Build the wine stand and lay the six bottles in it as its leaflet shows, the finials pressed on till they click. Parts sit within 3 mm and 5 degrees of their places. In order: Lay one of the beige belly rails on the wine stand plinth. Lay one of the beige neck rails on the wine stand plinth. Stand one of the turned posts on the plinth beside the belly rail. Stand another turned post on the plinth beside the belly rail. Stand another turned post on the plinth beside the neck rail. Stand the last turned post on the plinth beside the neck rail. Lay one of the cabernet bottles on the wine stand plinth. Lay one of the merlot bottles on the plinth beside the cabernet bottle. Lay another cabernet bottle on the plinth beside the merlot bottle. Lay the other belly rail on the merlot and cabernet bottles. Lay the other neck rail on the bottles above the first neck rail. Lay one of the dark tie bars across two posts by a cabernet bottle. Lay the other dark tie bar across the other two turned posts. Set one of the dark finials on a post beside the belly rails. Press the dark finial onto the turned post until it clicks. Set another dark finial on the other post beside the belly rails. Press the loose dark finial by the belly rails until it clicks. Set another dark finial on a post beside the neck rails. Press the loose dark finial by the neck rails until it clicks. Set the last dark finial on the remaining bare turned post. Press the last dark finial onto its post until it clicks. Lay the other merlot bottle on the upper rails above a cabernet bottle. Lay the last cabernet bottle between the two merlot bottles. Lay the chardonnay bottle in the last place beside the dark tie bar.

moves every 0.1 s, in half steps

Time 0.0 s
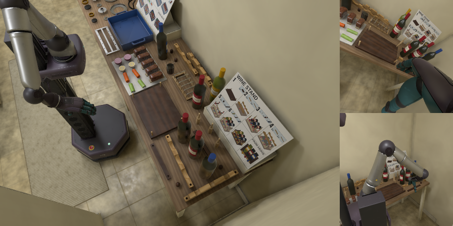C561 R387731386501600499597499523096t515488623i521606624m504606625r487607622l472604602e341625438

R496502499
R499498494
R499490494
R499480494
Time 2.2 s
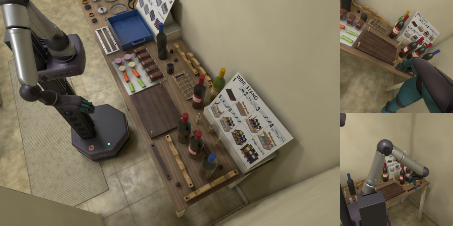C561 R386726385501600499597499523096t515488623i521606624m504606625r487606622l472604602e341624441

Ri502500500m501500500r500467498l502482507
Rm502500500r502439474l505451500
Rm502500500r502447453l507439474
Ri501500500r504473453l505459452
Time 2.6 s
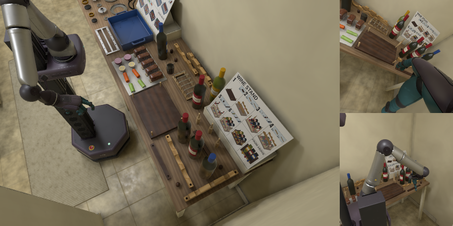C561 R386726385501600499597499523096t515488623i523606624m506606625r490542585l478542589e341624441

Rr502494475l503487463
Rr500499492l500500483
Rr500501495l500501495
B500499500
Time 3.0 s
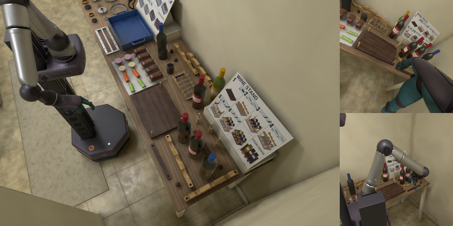C561 R386726385501600499597499523096t515488623i524605624m506606625r490540568l478539561e341624441

Rr500500498 B501494502
Rr500500499 B504486504
B506478505
B507470507
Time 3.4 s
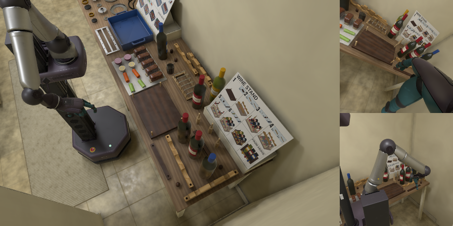C561 R391726380501600499597499524096t515488623i524605624m506606625r490540566l478539560e344624436

B509463509
B511457510
B513452511
B515447512
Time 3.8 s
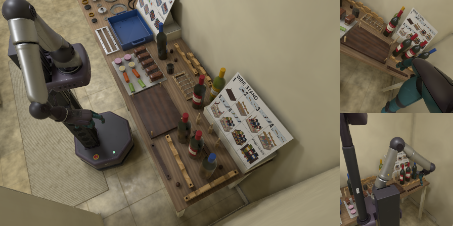C561 R403726364501600499596499528096t515488623i524605624m506606625r490540566l478539560e354624421

B516442514
B517438515
B518434515
R500504494 B519432515
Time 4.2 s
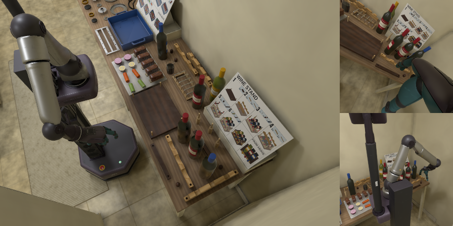C561 R422726343501600499595499532096t515488623i524605624m506606625r490540566l478539560e370624398

B519431516
B519431516
B519432516
B519433515
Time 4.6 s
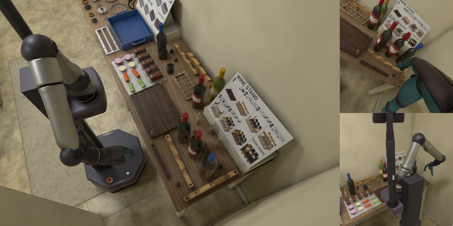C561 R442726322501600499593499537096t515488623i524605624m506606625r490540566l478539560e389624373

B518435515
B516437514
B514441512
B514446512
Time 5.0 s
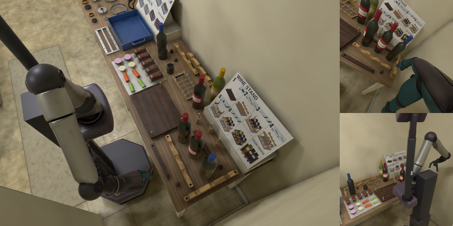C561 R462727299501600501592499540096t515488623i524605624m506606625r490540566l478539560e408623352

B515453512
B514458510
B511464508
B508471507
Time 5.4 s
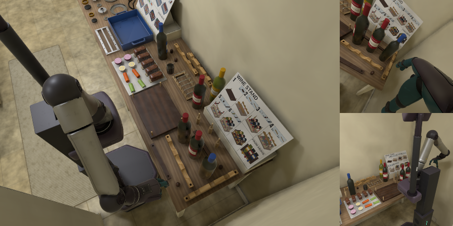C561 R478727290500600500590500543096t515488623i524605624m506606625r490540566l478539560e421623340

B505478505
B503486503
B502494502
hold
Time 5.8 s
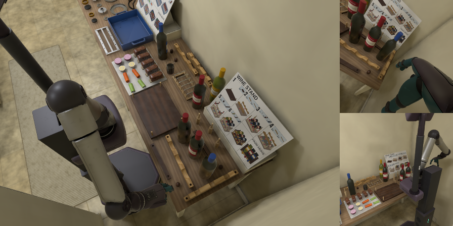C561 R481727287501600500590499544096t515488623i524605624m506606625r490540566l478539560e426623335

hold
hold
hold
hold
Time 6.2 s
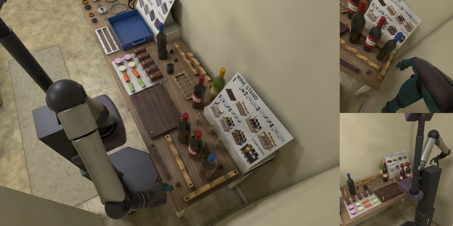C561 R481727287501600500590499544096t515488623i524605624m506606625r490540566l478539560e426623335

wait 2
E506500
E527500
E558500
E588500
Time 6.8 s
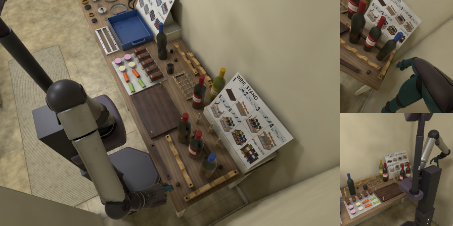C561 R481727287501600500590499544096t515488623i524605624m506606625r490540566l478539560e426623335

E602500
E595500
E567500
hold
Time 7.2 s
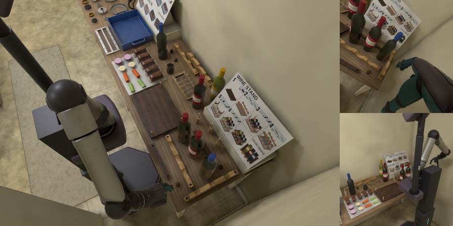C561 R481727287501600500590499544096t515488623i524605624m506606625r490540566l478539560e426623335

hold
hold
hold
hold
hold
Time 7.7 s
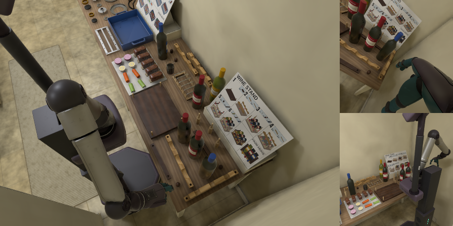C561 R481727287501600500590499544096t515488623i524605624m506606625r490540566l478539560e426623335

R500482503t500502501i500497501m500498500
R508464506t500512501i500485501m500488500
R532448521t500511501m500488500
R557448537499500502500t500513500i500490499m500488500
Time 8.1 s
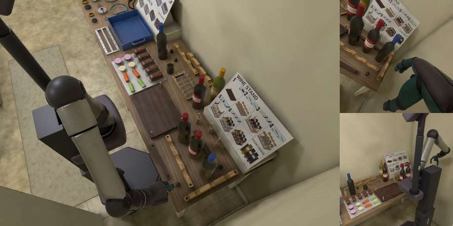C561 R484721289501600500590499544079t515499624i524591626m506595625r490540566l478539560e426622337

R582474554499498502500t500512500i500490500m500488500
R595508564498498503500t500513500i500488500m500488500
R591546568499498504500t500513500i500488500m500488500
R580570570t500511500i500495500m500488500
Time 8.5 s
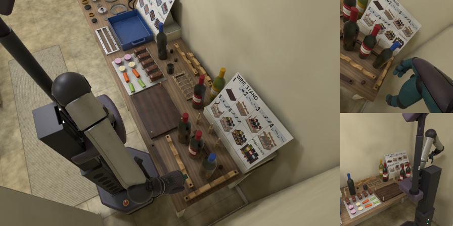C561 R499723299498600499589502545048t515515624i524577625m506579625r490540566l478539560e429622340

R561590569499500504500t500503500i500495500m500495500
R544602569498500503500t500502500m500496500
R529612565496500505500t500499500i500499500m500499500
R516616563t500508499i500497500m500495499r500500499l501500499
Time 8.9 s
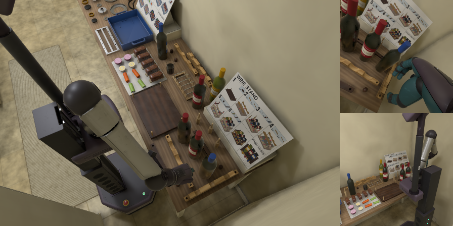C561 R506740310495600498589505545041t515518624i524574625m506574625r490540566l478539560e436625335

R510618561498502503500t500503500i500499500m500499500r500499500
R505618561t500507499i500495499m500496499r500500499
R506616564499502502500t500498500i500501500m500501500r500500501
R506616566500502500500m500502500
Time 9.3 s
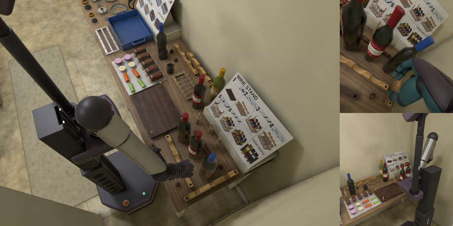C561 R508760320494600497590507544034t515522624i524572625m506572625r490540566l479539559e444631327

R506614571500504497500
R506610574502504494500
R504600570503504492500
R504588562503504492500e423688316
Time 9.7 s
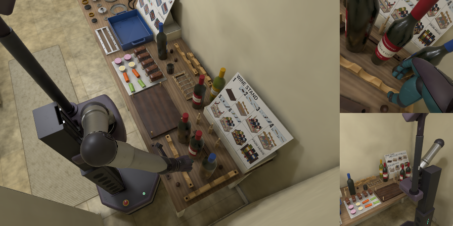C561 R509779332496600499590504542038t515520624i524573625m506573625r490540566l479539559e445647306

R506574549504504491500e424692346
R508560533501504491500e445662396
R506546522500504493500
R503528512
